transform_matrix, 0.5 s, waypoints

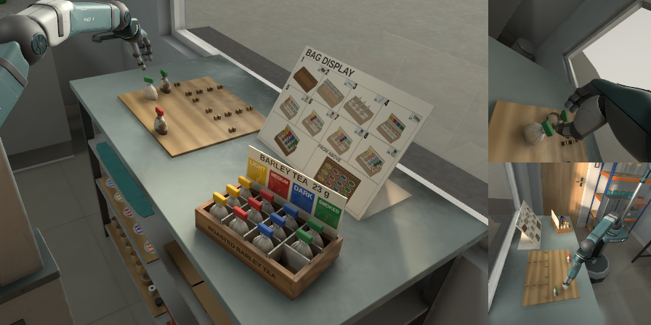R 536 -632 139, 0 -26 -97, 74 -65 18, 35, tips 15 22 125, 21 72 125, 4 71 125. Base. Camera -649 -78 642, 63 -53 -57, -62 -78 5
matrix: 0.675 0.737 0.001 0.536 0.712 -0.652 -0.259 -0.632 -0.190 0.175 -0.966 0.139; gripper: 0.035; thumb: 0.015 0.022 0.125; index: 0.021 0.072 0.125; middle: 0.004 0.071 0.125
base: 0.000 0.000 0.000

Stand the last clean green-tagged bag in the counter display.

matrix: 0.675 0.738 0.002 0.528 0.713 -0.652 -0.259 -0.622 -0.190 0.176 -0.966 0.133; thumb: 0.015 0.022 0.124; middle: 0.004 0.072 0.125
